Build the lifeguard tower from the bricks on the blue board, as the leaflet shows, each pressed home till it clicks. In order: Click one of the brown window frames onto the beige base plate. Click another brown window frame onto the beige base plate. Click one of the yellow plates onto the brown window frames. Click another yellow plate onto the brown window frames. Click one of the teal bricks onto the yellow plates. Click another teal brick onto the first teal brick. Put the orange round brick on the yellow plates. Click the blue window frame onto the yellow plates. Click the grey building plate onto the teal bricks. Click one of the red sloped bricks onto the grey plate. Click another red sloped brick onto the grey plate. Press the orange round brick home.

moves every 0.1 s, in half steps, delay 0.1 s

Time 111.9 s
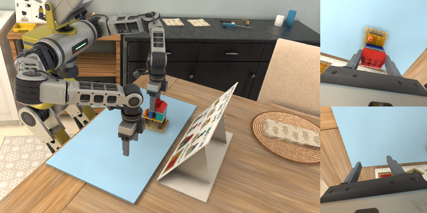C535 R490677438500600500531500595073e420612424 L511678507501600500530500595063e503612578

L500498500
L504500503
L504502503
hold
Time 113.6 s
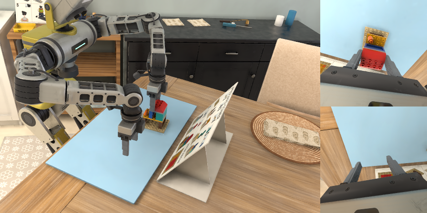C535 R490677438500600500531500595073e420612424 L511680507501600500530500595063e503613578

R502500499
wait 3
L500512500
L500502500501500502510
L500500500
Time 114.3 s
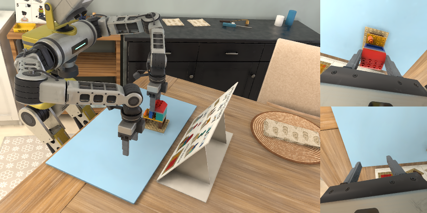C535 R490677438500600500531500595073e420612424 L511680507501600500530500595065e503613578

hold
hold
L498496501500500500517
L499482507
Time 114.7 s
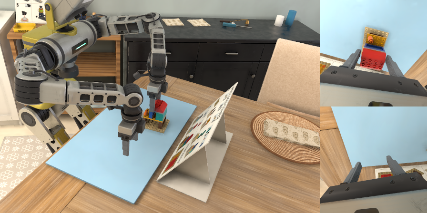C535 R490677438500600500531500595073e420612424 L511680507500600500530500595087e503613578

L502464517
L501452535
L500446551
L500456573e498466574
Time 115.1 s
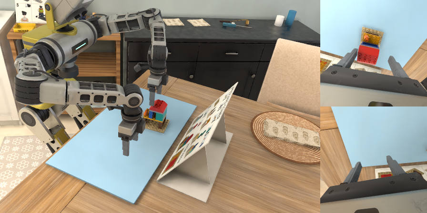C535 R490677438500600500531500595073e420612424 L511670515501600500530500595090e503607586

L500470591
L500478600
L500478600
L501478598
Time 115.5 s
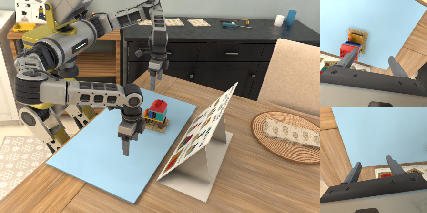C535 R490677438500600500531500595073e420612424 L511665532501600499530500595090e502604601

L500478596
L500482587
L500488573
L501500553
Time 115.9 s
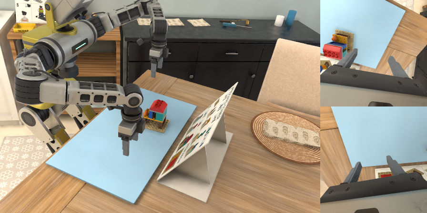C535 R490677438500600500531500595073e420612424 L511661552501600499530500595090e498604621

L501510535
L502512517
L500506504501500502500
hold
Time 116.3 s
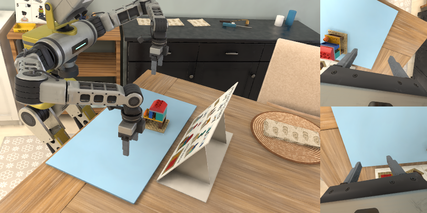C535 R490677438500600500531500595073e420612424 L511662558500600500530500595090e495606629

hold
L500500496500508500460
L498502492502516499460
L498502487502524499460
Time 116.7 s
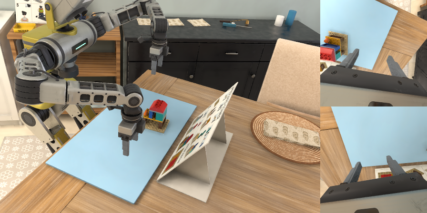C535 R490677438500600500531500595073e420612424 L511662558500600500534500594066e495606628

L497502484502528499482
L498502481502534499500e506492481
L498504481502536499500
L498504481502536499500
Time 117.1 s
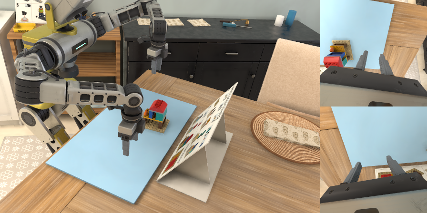C535 R490677438500600500531500595073e420612424 L511663554501600502555498584034e497606625

L497504479501538497500
L497502479501538497500
L495504480503538496500
L497504479503538496500
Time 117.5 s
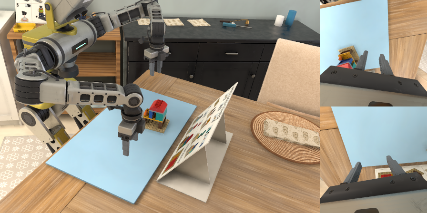C535 R490677438500600500531500595073e420612424 L510663550503600502576496565034e499606621

L497504479502538499500
L498504481502536499500
L498504481501536497500
L497502479501538497500
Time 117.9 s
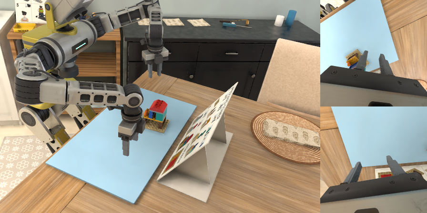C535 R490677438500600500531500595073e420612424 L509664546505600503591494541034e500606616

L496502478499538498500
L498504479499536498500e502496486
L497504479501536497500
L497504479500538496500
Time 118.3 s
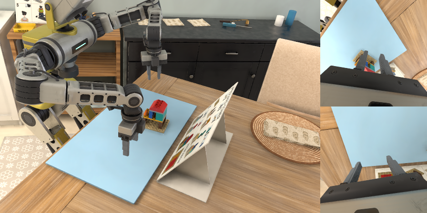C535 R490677438500600500531500595073e420612424 L509665541508600501599492515034e501606613

L497504479498538496500
L497504479499536498500
L496504478499536498500
L496504478499538498500
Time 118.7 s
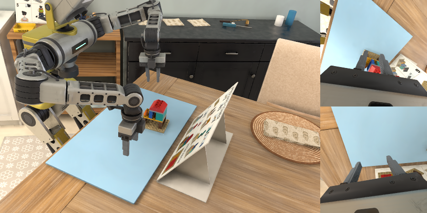C535 R490677438500600500531500595073e420612424 L508666536510600499599490486034e502607610

L497502479498538496500
L497502479498538496500
L496504478499538498500
L496504478499536498500
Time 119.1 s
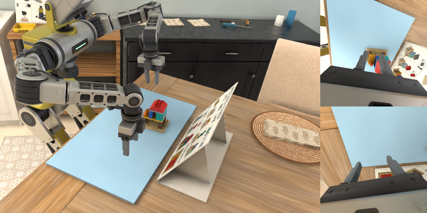C535 R490677438500600500531500595073e420612424 L507666532511599495590488459034e503608607

L496504478499536498500
L496504478498538496500
L496504478498538496500
L497502479497536499500e501500488
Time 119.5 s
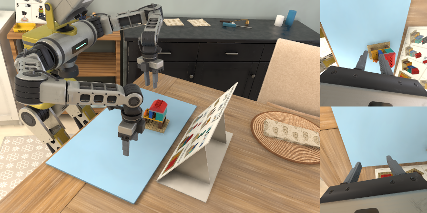C535 R490677438500600500531500595073e420612424 L506667526511599490573485433034e504610603

L497502479497536499500
L496504478497538499500
L494504478497538499500
L494504478497538499500
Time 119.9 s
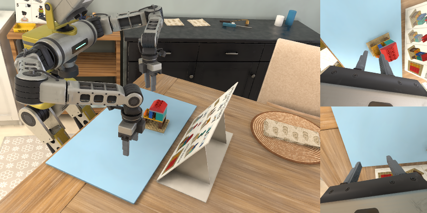C535 R490677438500600500531500595073e420612424 L505668521508599486551484415034e505611601

L496502478496536497500
L496504478497536499500
L494504478497538499500
L494504478497538499500
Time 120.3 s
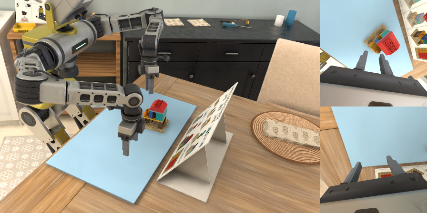C535 R490677438500600500531500595073e420612424 L504669517505598483529482406034e505613599

L494502478497536499500
L494504478497536499500
L494506478497538499500
L495518480496538502500
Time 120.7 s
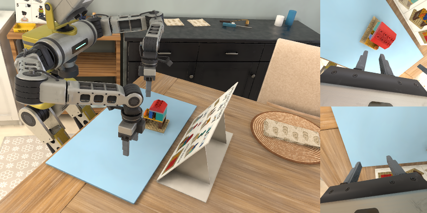C535 R490677438500600500531500595073e420612424 L503669513501598480501480402034e506616596

L495532480496536502500
L494540483498532501500
L496540487497526499500
L497536490497516499500
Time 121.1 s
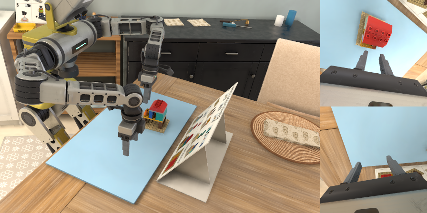C535 R490677438500600500531500595073e420612424 L501676509494598479476478405034e506621593

L497532495500508500500
L499520498500504500500
hold
hold
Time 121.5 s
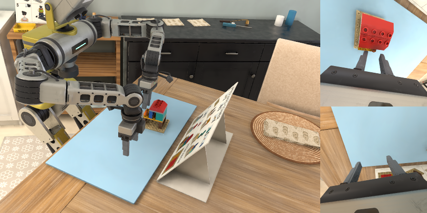C535 R490677438500600500531500595073e420612424 L501682508493597478470477407034e507625591

hold
hold
L504508498495500503490
L505518497490500503500
L505522497492500502500e501510511
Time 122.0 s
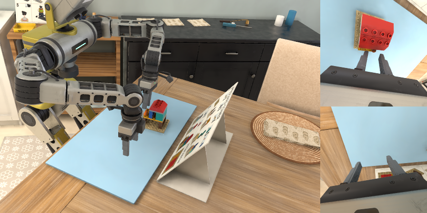C535 R490677438500600500531500595073e420612424 L501682507493597477470476408024e507625592

L502520495
L501518493
L497518495
L498512496
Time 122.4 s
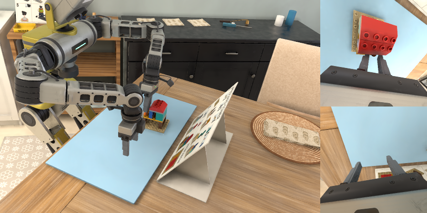C535 R490677438500600500531500595073e420612424 L502687506492596474471472409024e507628593

L499506498
hold
hold
L500500500500500500476
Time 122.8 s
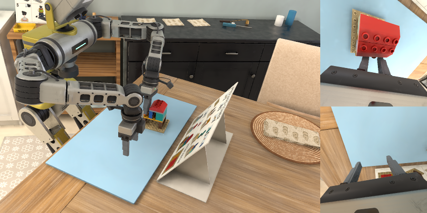C535 R490677438500600500531500595073e420612424 L502689506492596473471472409024e507628592

hold
hold
hold
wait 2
L500494500
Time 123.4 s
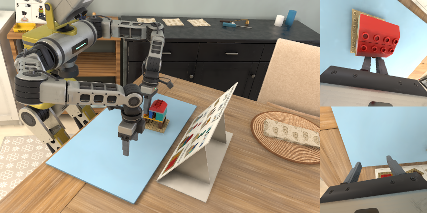C535 R490677438500600500531500595073e420612424 L502688506492596473471472409015e507628592

L500490500502500499500
L499490498507498488500
L496492495513498476500
L492496497516498470500
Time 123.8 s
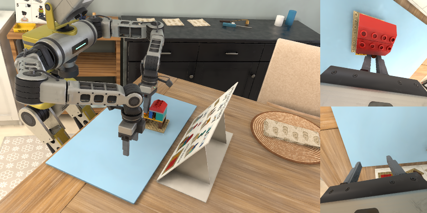C535 R490677438500600500531500595073e420612424 L502687506498597477470477407015e507627591

L494500496516496470500
L494502496516496470500
L495502498515496471500
L496502500509498482500
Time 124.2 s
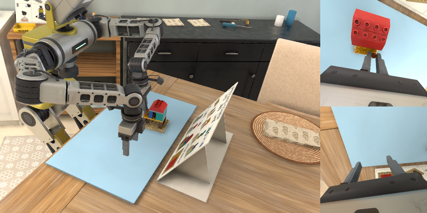C535 R490677438500600500531500595073e420612424 L500687505520597489469496405015e505620581

hold
L500500500500500500500
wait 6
L500502500
L498502501
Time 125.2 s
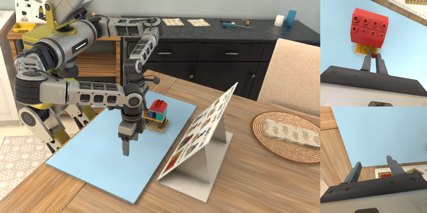C535 R490677438500600500531500595073e420612424 L500687505526596492469500405015e504618578

hold
hold
hold
L499502498
L499504498
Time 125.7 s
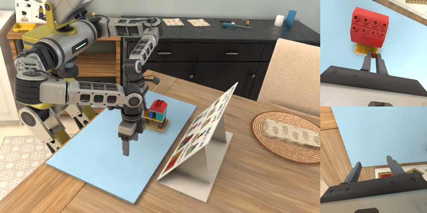C535 R490677438500600500531500595073e420612424 L500687505526596492470500405015e504618578

hold
L500502500
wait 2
L500502500
L500504500
L500508500
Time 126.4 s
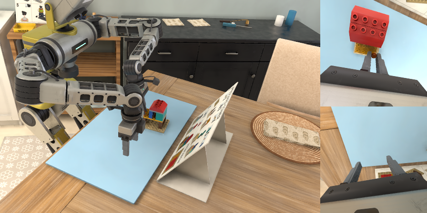C535 R490677438500600500531500595073e420612424 L499688505526596492470500405015e504619577

L500512500
L500514500
L500516500
hold
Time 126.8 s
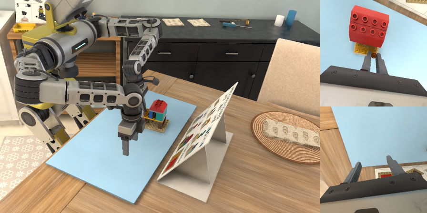C535 R490677438500600500531500595073e420612424 L499688505526596491470500405015e504619577

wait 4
L501508502
L501502502
L501498502
L501494502
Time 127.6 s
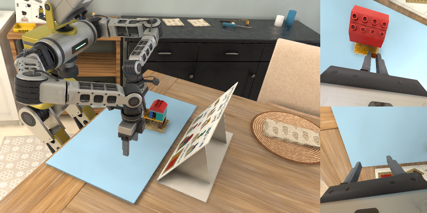C535 R490677438500600500531500595073e420612424 L499688505526596491469500405015e504619577

L503494501
L504498500
L502502499501500502500
hold
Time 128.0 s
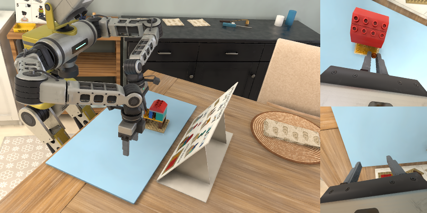C535 R490677438500600500531500595073e420612424 L500687505526596492469500405015e504619578

L497502499
hold
hold
hold
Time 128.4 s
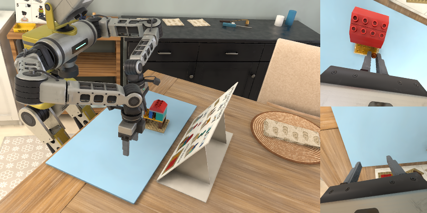C535 R490677438500600500531500595073e420612424 L500688505525597492469500405015e504619577

hold
hold
hold
hold
L500500500499500498500
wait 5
L502500499
hold
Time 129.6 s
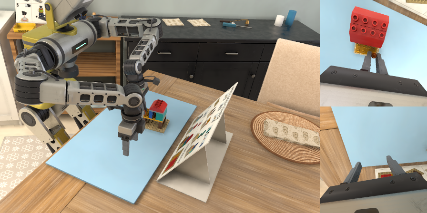C535 R490677438500600500531500595073e420612424 L500688505526596492469500405015e504619577

hold
hold
L496500500
L495500498
L497500499
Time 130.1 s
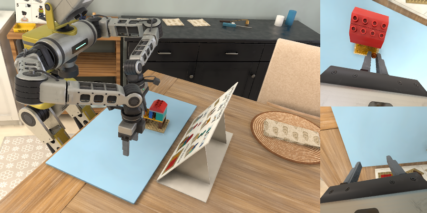C535 R490677438500600500531500595073e420612424 L500688505526596492469500405015e504619577

L503500501
L504500503
L503500501
hold
